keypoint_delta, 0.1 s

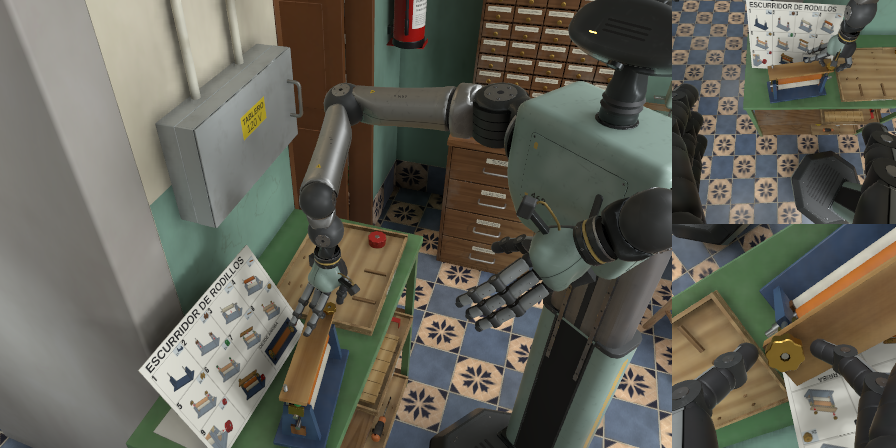R -47 983 896, 0 100 -1, -70 0 -72, 42, tips 0 -30 145, 23 99 132, 0 29 146, -23 101 131. L 203 574 572, -67 68 31, 44 2 90, 126, tips 0 76 145, 23 -74 147, 0 -74 147, -23 -74 147. Base. Camera 1195, -2 63 77, 100 3 0

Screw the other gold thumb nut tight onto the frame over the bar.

R503484504498501503493499495t500500500i500503497m500501500r500502498 L500500500500500500500500500 B500500500
